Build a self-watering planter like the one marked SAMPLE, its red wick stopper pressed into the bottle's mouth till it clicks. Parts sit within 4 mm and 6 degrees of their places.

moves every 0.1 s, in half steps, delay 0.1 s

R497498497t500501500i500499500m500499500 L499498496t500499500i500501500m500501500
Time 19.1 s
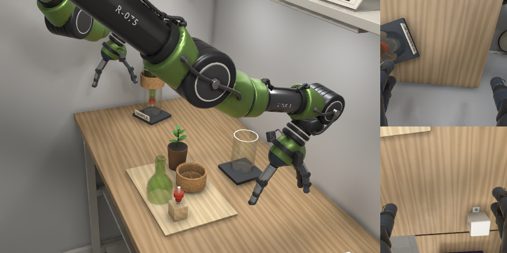C529 R559651449500600500590500543126t500425646i512574647m488574647e504565417 L437651606500600500410500457126t500575645i512426647m488426647e419576536

R484512498501506499500t500509500i500491500m500491500 L499504487500506500500t500491500i500509500m500509500
R466532502502514496500t500512500i500488500m500488500 L499516473499514499500t500488500i500512500m500512500
R438556504500524494500t500511500i500489500m500489500 L507526455497526497500t500489500i500511500m500511500
R415572506500534492500t500510499i500490499m500490499 L519528441497536497500t500490502i500507501m500507501
R394576501500542492500t500511500i500489500m500489500 L538526432497544497500t500498500i500502500m500502500
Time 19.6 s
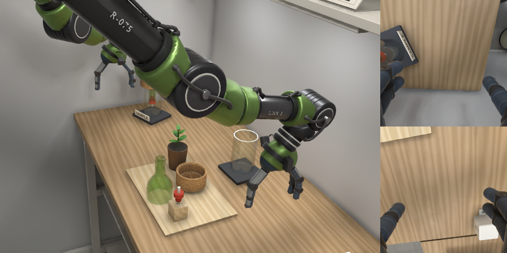C529 R553658450502600500594498533104t500439646i512560647m488560647e497572415 L438654601501600499406500467106t500562646i512439647m488439647e418580531

R377574498502548490500t500511500i500489500m500489500 L559522428496550498500t500490501i500508501m500508501
R363562491502552493500t500512500i500488500m500488500 L579516429496552498500t500479500i500517501m500517501
R355548486503552494500t500511500i500489500m500489500 L594512428496552498500t500497500i500503500m500503500
R352534480503552497500t500511500i500489500m500489500 L606506428496552498500t500509499i500493499m500493499
R349522474501552499500t500511500i500488500m500488500 L614504426497552497500t500515498
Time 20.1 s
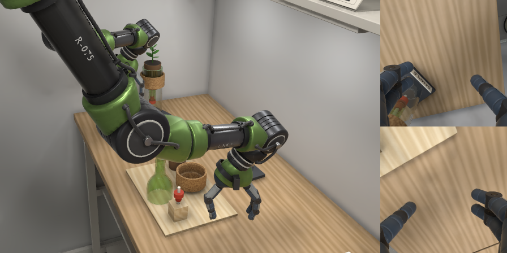C529 R527670449507600498600493500070t500456646i512543647m488543647e472590403 L453658588501600495400501501089t500553647i512446648m488446648e422584520

R352512471503552500500t500512500i500488500m500488500 L620500423500554497500
R357506470503552503500t500504500i500498500m500498500 L626498420500554497500t500503499
R372500472503550503500t500511498i500492499m500492499 L627496416502554496500
R390496474504544504500t500504500i500495500m500495500 L629494415503552494500
R420496479503532503500t500511497i500491498m500491498 L625494411503552494500
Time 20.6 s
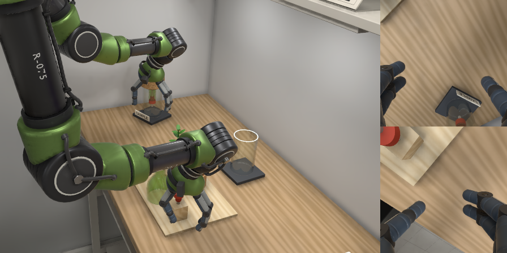C529 R501672444506600497594493466044t500470645i512531646m488531646e448596387 L478658573501600495407502536105t500562645i512440647m488440647e430584513

R452496487503520503500t500523492i500481495m500481495 L622492408504552493500
Rt500499500i500500501m500500501 L616494405503552492500
Rt500492503i500505502m500505502 L609494403503552492500
L598496400503552492500
L585496398504554493500
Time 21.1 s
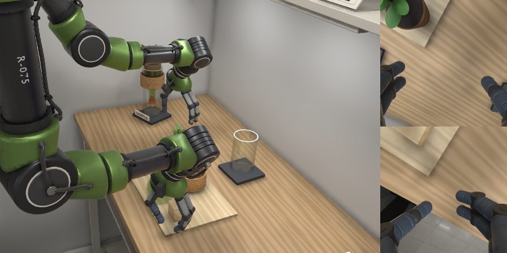C529 R495671442505600498591495458039t500472645i512528647m488528647e442596383 L501657555503600497425504567105t500562645i512440647m488440647e437584505

L571498398503554494500
L561500399503554494500
L551502400502552496500
L543502402503552497500
L533502406501552499500
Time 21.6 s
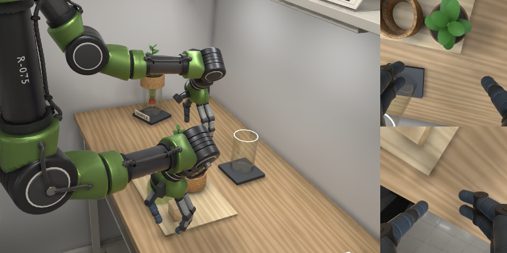C529 R495671442505600498591495458042t500470646i512529647m488529647e442596383 L513657537505600498451504587105t500562645i512440647m488440647e437585497

L524506409501554501500
L510510411503552503500
L498512414503552503500
L481516419504548504500
L468516425504544504500
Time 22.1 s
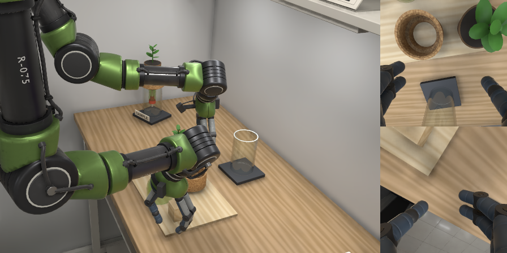C529 R495671442505600498591495458042t500470646i512529647m488529647e442596383 L516659520503600498484502599105t500562645i512440647m488440647e434588490

L457518434504536504500
L452518443503530503500
L459514459501520501500
L472508476
L486502488500506500500
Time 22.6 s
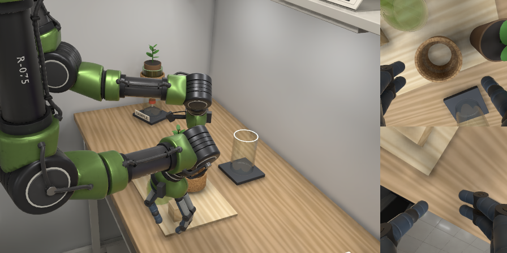C529 R495671442505600498591495458042t500470646i512529647m488529647e443596383 L509663508500600500506500600105t500562645i512440647m488440647e423592485

hold
hold
hold
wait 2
R496498498 L497498500
hold
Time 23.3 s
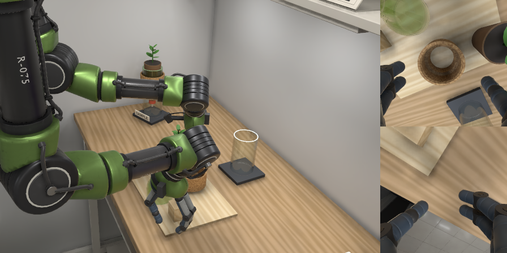C529 R495671442505600498591495458042t500470646i512529647m488529647e443596383 L508663507500600500508500600105t500562645i512440647m488440647e421593484

L497498500
hold
hold
L497526500
L496552501
L497570503
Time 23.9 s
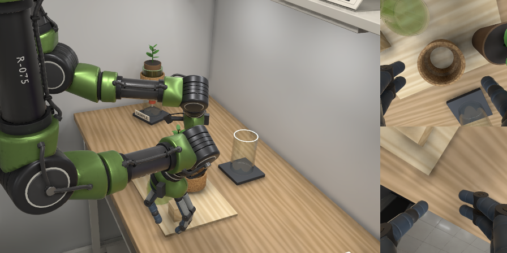C529 R495671442505600498591495458042t500470646i512529647m488529647e442596383 L508664507500600500508500600105t500562645i512440647m488440647e421593484

L497572503
L499564501
L499554499t500496500i500503500m500503500
L499540499t500488500i500511500m500511500
L496528498t500488500
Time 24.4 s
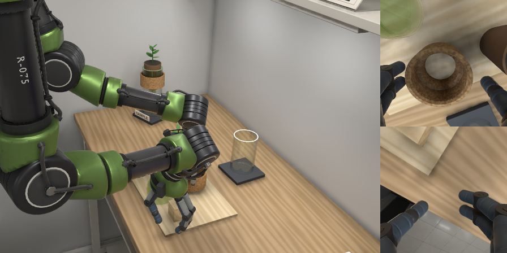C529 R495671442505600498591495458042t500470646i512529647m488529647e442596383 L508677508500600500508500600101t500560645i512441647m488441647e425591485

L497516500t500498500i500505500m500505500
Lt500496500i500502500m500503500
Lt500489500i500507500m500507500
Lt500481499i500512500m500512500
Lt500482500m500512501
Lt500481499i500515500m500516500
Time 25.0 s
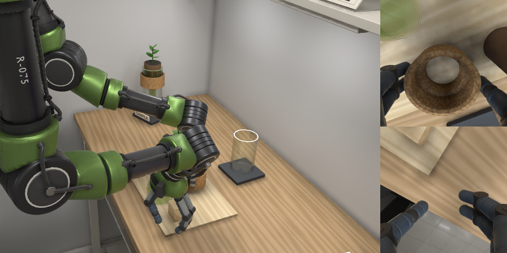C529 R495671442505600498591495458042t500470646i512529647m488529647e442596383 L508680508500600500508500600086t500551645i512448647m488448647e427591485

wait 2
R501488521 L499488499
R504476545 L499478499
R509460574 L499458499
R511452591 L501442501499500501500
R512446601 L519420512493506498500
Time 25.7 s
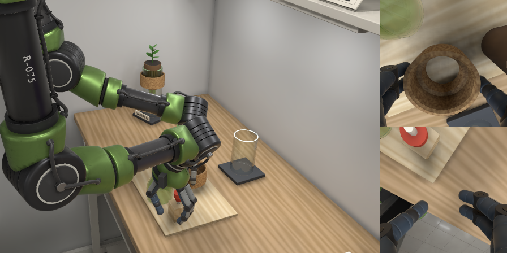C529 R496668449505600497591495458042t500470646i512529647m488529647e445596385 L508677508500600500508500600085t500550645i512448647m488448647e426591485

R512444604 L542400524486512497500
R511448597501498499500 L564386536483522497500
R507454584 L576382543483530497500
R504470557 L582386544489536497500
L585390541494540497500
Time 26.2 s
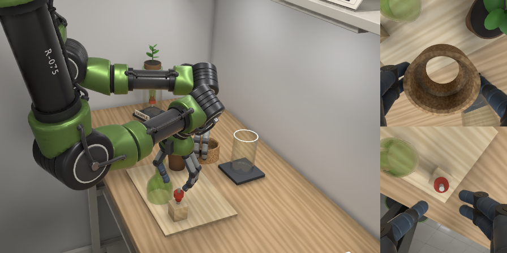C529 R498657469505600498591494459042t500470646i512529647m488529647e455594398 L520655514501600490522509597085t500550645i512448647m488448647e430590488

L588402535500544497500
R499496501 L592416531506546497500
L595436531509546497500
L597454533510546496500
L594470533511544498500
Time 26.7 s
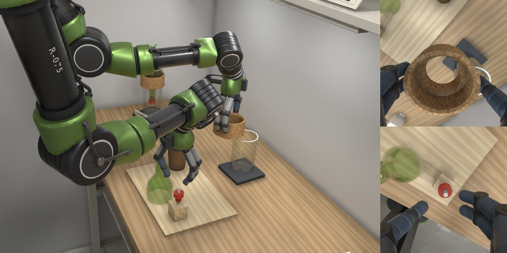C529 R498657471505600498591494459042t500470646i512529647m488529647e455594398 L536641520500600492548507588085t500550645i512448647m488448647e441584492

L588480530511540498500
L577488526511534498500
L563494520509528497500
L539496513506518497500
hold
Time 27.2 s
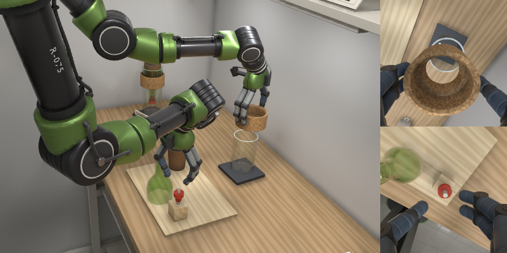C529 R498657471505600498591494459042t500470646i512529647m488529647e455594398 L553638526499600499569501573085t500550645i512448647m488448647e456573496

hold
hold
hold
L489510505
L478520512
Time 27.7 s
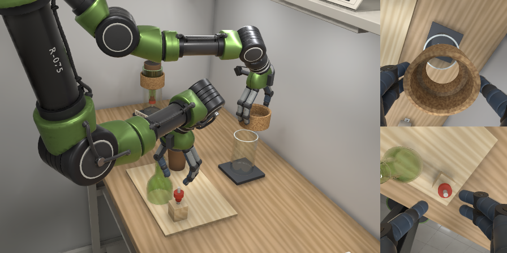C529 R498657471505600498591494459042t500470646i512529647m488529647e455594398 L554638527500600500570500572085t500550645i512448647m488448647e457572496

L473532515
R497498500 L474536513499500499500
L481536509
L489536505
L494530500
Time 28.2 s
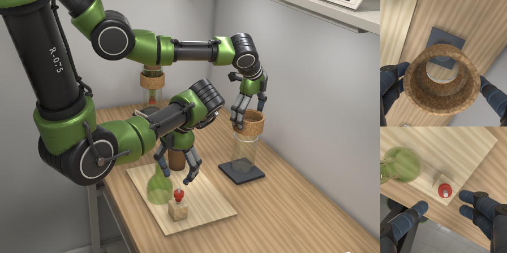C529 R498656471505600498591494459042t500470646i512529647m488529647e455594398 L550644529500600499570501572085t500550645i512448647m488448647e454575497

L499526499
L499520499
L499516499
L496514498
L497512497
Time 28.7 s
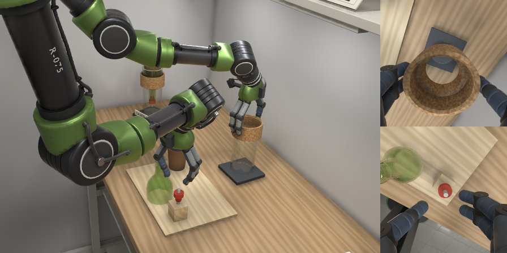C529 R498656471505600498591494459042t500470646i512529647m488529647e455594398 L550649529500600499570501572085t500550645i512448647m488447647e455574497

L499508499
hold
hold
hold
L499498499
hold
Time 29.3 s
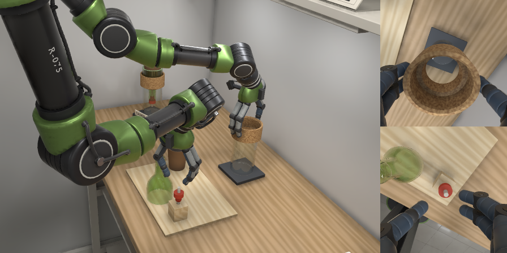C529 R498656471505600498591494459042t500470646i512529647m488529647e455594398 L550650529500600499570500572085t500550645i512448647m488447647e455573497

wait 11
Lt500490500i500509500m500509500
Lt500499500i500501500m500501500
Lt500501500i500499500m500499500
Lt500503500i500498500m500498500
Lt500503500i500497500m500497500
Lt500508500i500494500m500494500
hold
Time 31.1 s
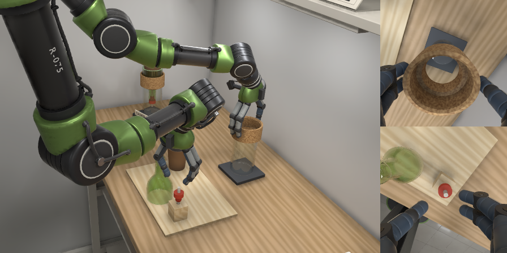C529 R498656471505600498591494459042t500470646i512529647m488529647e455594398 L550650529500600499570501572092t500554645i512445646m488444646e455573497

Lt500504500i500498500m500499500
hold
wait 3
L497494500t500504500i500496500m500496500
L497484500
L497470500i500497500
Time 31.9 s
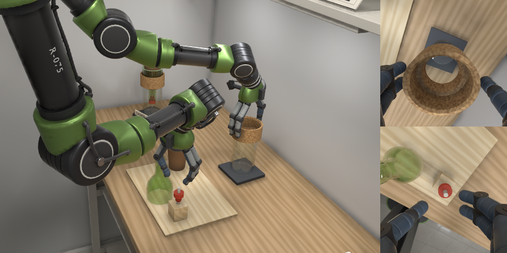C529 R498656471505600498591494459042t500470646i512529647m488529647e455594398 L550650529500600499570500572101t500560645i512441647m488441646e455574497

L496454498
L496442498
L496438498
L494442508
L486456526
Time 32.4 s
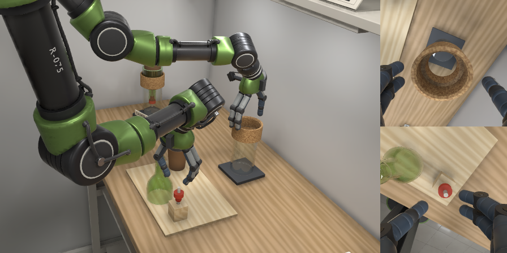C529 R498656471505600498591494459042t500470646i512529647m488529647e455594398 L549642529501600499570500572107t500563645i512438647m488438647e453575497

L476472550
L464486572
L458496589
L453504599
L450510602
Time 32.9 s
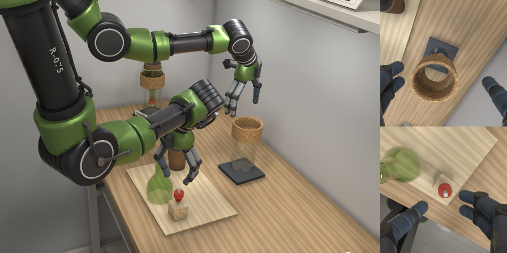C529 R498656471505600498591494459042t500470646i512529647m488529647e455594398 L545636539500600499570501572107t500563645i512438647m488438647e450577500

L449514600
L452514595
L456514582
L465512563
L478506537
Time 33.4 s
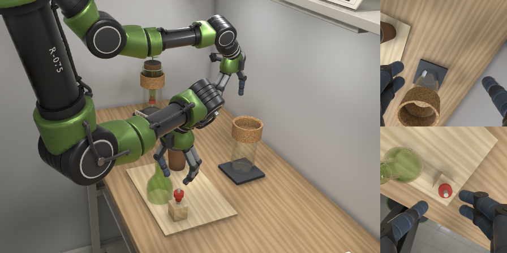C529 R498656471505600498591494459042t500470646i512529647m488529647e455594398 L536639558500600499570501572107t500563645i512438647m488438647e446578508

hold
hold
hold
L499498499
hold
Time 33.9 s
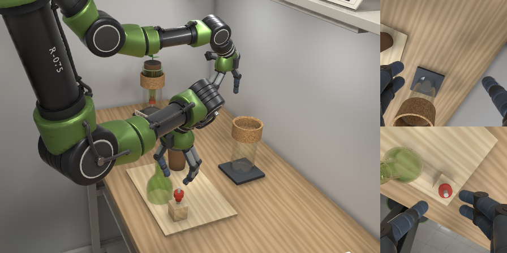C529 R498656471505600498591494459042t500470646i512529647m488529647e455594398 L533640563500600499570501572107t500563645i512438647m488438647e445578510

R500512497
R502538496500502500500
R504560496
R503568494499502501500
R503560497t500508500i500492500m500492500
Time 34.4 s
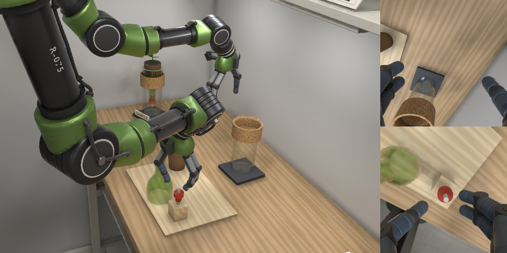C529 R498662471505600498591494458042t500470646i512529647m488529647e456594399 L533640563500600499570501572107t500563645i512438647m488438647e445578510

R502546496t500512500i500488500m500488500
R500530497t500513500i500487500m500487500
Rt500508497i500494498m500494498
Rt500501500i500497500m500497500
Rt500508497i500493498m500493498
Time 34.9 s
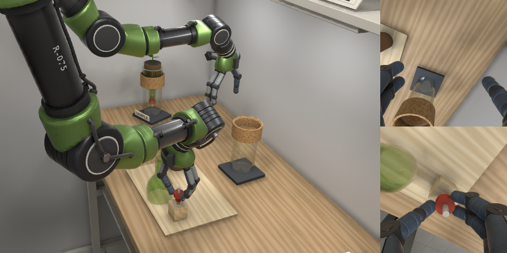C529 R499670470505600497591495458020t500481645i512518647m488518647e457594400 L533640563500600499570501572107t500563645i512438647m488438647e445578510

Rt500518493i500485495m500485495
Rt500529485i500477490m500477490
Rt500533481i500474487m500474487
R499500499t500531482
Ri500475488m500474488
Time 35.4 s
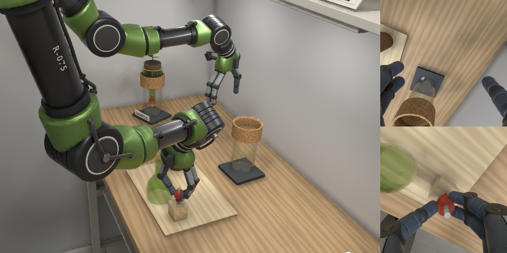C529 R499670470505600497591495458013t500486643i512515646m488516646e457594400 L533640563500600499570501572107t500563645i512438647m488438647e445578510

Rt500528484
hold
hold
R499486499t500522489i500482492m500479490
R497472497t500523487i500481491m500478489
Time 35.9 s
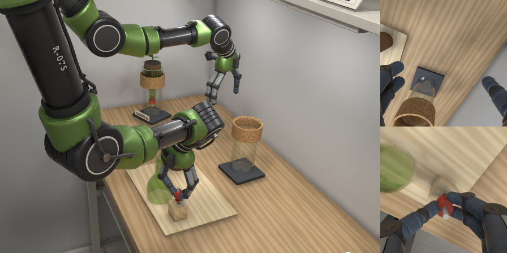C529 R499670470505600497591494458009t500488643i512512645m488514646e457594400 L533640563500600499570501572107t500563645i512438647m488438647e445578510

R497452497
R497434497
R499418499
R499406499t500525486i500480490m500476488
R499400499
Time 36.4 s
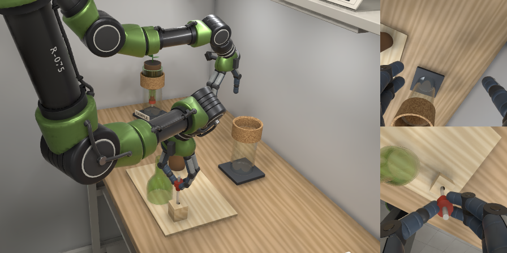C529 R499658470505600497591494458009t500487643i512512645m488514645e456594399 L533640563500600499570501572107t500563645i512438647m488438647e445578510

R497400500t500526486i500479490
R488406514500504500500m500475488
R476414530500508500500
R464424550500512500500
R456434564500516500500
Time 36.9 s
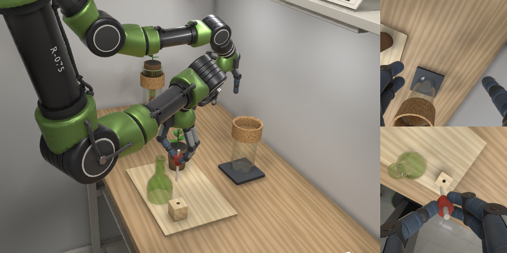C529 R497641473505600497590494456010t500487643i512513645m488515646e456594399 L533640563500600499570501572107t500563645i512438647m488438647e445578510

R450448572500518500500
R447460575500518500500
R448474571503516500500
R454486559503514500500
R468494541503510500500
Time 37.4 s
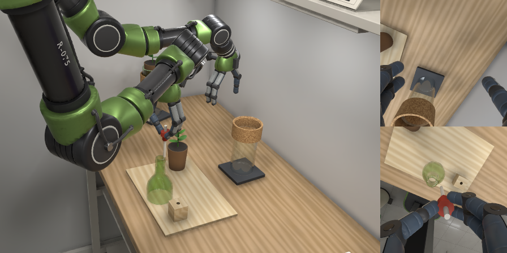C529 R487632488505600497584494445011t500487643i512513645m488515646e456592406 L533640563500600499570501572107t500563645i512438647m488438647e445578510

hold
Rt500527485i500477489m500473486
hold
hold
hold
hold
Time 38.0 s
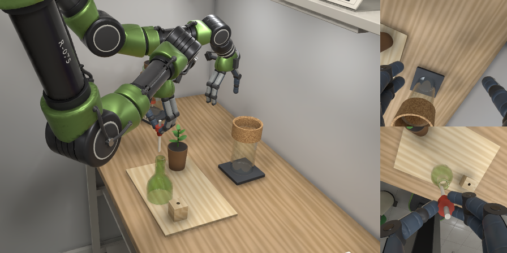C529 R485632491505600497582495443011t500486643i512514646m488516646e456592408 L533640563500600499570501572107t500563645i512438647m488438647e445578510

hold
R500500494
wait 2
R500498497
hold
R499498499
hold
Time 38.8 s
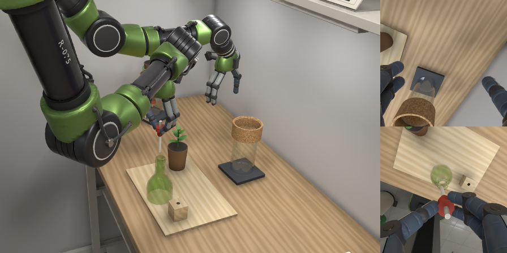C529 R485632491505600497582495443011t500486643i512514646m488516646e456592407 L533640563500600499570501572107t500563645i512438647m488438647e445578510

R500504500497500500500
R503512503493500498500
R503528503492500497500
R501544504
R500560500496500498500
R499568499
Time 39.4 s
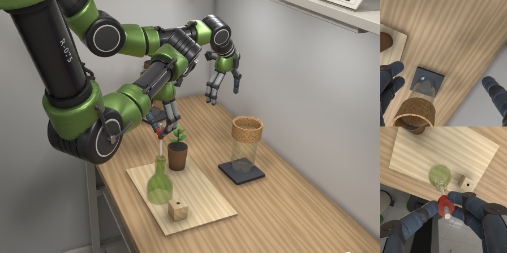C529 R486636491506600494582492444011t500486643i512514646m488516646e457592409 L533640563500600499570501572107t500563645i512438647m488438647e445578510

R499566496
R497560497
R499552499
R499544499
R500536497
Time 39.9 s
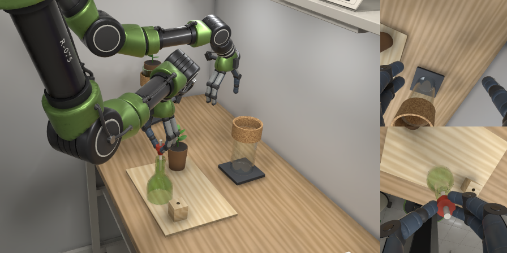C529 R486648492506600492582491444013t500485644i512514646m488516646e456592409 L533640563500600499570501572107t500563645i512438647m488438647e445578510

R500530497
R499526496t500528485i500476487m500471484
R499522499
R499520499
R499526499
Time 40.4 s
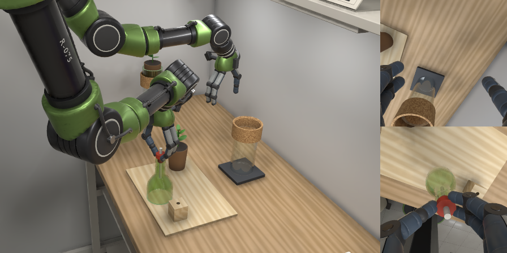C529 R486654492506600493582491444014t500485644i512514646m488517646e456592409 L533640563500600499570500572107t500563645i512438647m488438647e445578510

R500528497t500530482i500476488m500473488
R500526497
R500518497
R500504497
R502498496
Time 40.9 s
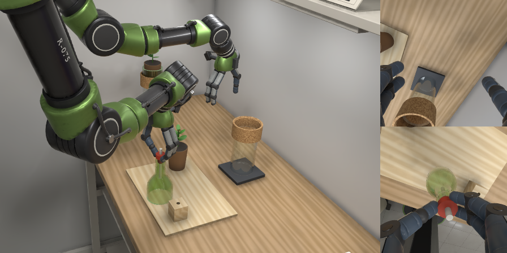C529 R485655492506600493582491444015t500486642i512516645m488519646e457591410 L533640563500600499570500572107t500563645i512438647m488438647e445577510

hold
hold
hold
hold
R497498497
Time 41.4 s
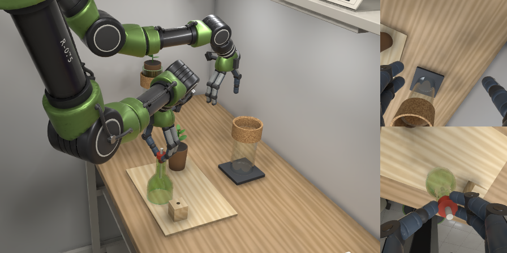C529 R486654492506600493582491444015t500486642i512516645m488519646e456592409 L534640564500600499570501572107t500563645i512438647m488438647e445578510

hold
hold
hold
Rt500518492i500484494m500482494
Rt500503499i500497499m500497499
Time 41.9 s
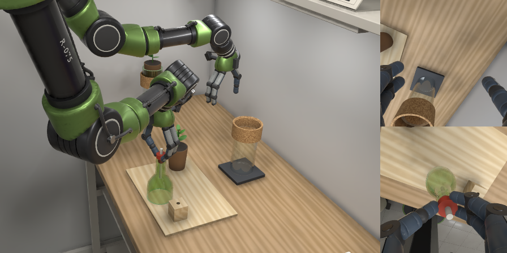C529 R486654492506600493582491444015t500486642i512516645m488519646e456592409 L533640563500600499570501572107t500563645i512438647m488438647e445578510

Rt500499500i500501500m500501500
Rt500498500i500502500m500502500
Rt500497500i500503500m500503500
Ri500503500m500503500
Ri500503500
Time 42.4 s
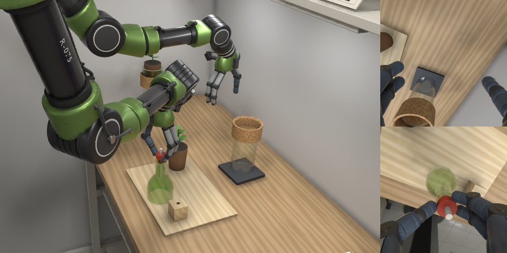C529 R486654492506600493582491444023t500482643i512520646m488523647e456592409 L533640563500600499570501572107t500563645i512438647m488438647e445578510

Rm500501500
Rt500497501i500503500
Rt500495501
R500508497t500492502i500505501m500503500
R499528496503500500500
R497548494504500502500t500495501m500502500
R496560493506500503500
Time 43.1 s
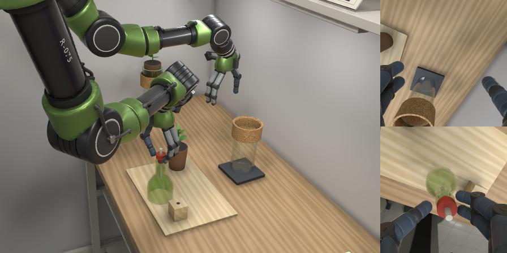C529 R486655492506600493582491444035t500474645i512526647m488526647e456592409 L533640563500600499570501572107t500563645i512438647m488438647e445578510

R497558494506500503500
R499548496506500503500
R499534496t500506500i500494500m500494500
R499522496504500502500t500510500
Rt500505500i500494500
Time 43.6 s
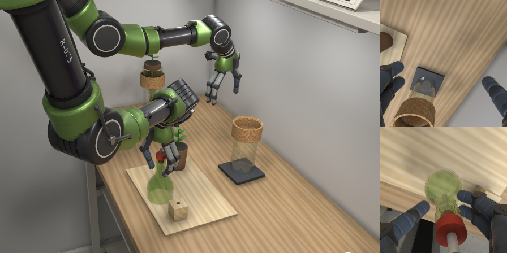C529 R485666491504600496582495443036t500473645i512526647m488526647e457592409 L533640563500600499570501572107t500563645i512438647m488438647e445578510

R497506497t500505500i500499499m500494499
Rt500509497i500491497m500492497
Rt500521490i500481493m500483493
Rt500531483i500472489m500474489
Ri500473489
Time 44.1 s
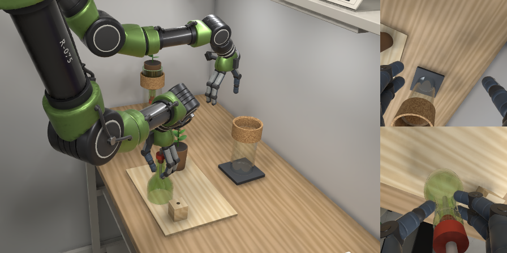C529 R485667491504600497582495443023t500481645i512522646m488520646e457592408 L533640563500600499570501572107t500563645i512438647m488438647e445578510

Rt500523489i500478492m500480493
Rt500520491i500480493m500482494
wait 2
R499490499 L495496491493498498500t500494500i500505500m500505500
R499478499 L489492486483494497500
R499456499 L482488478473490495500t500494500i500505500m500505500
R500438500 L477484472465488495500t500496501
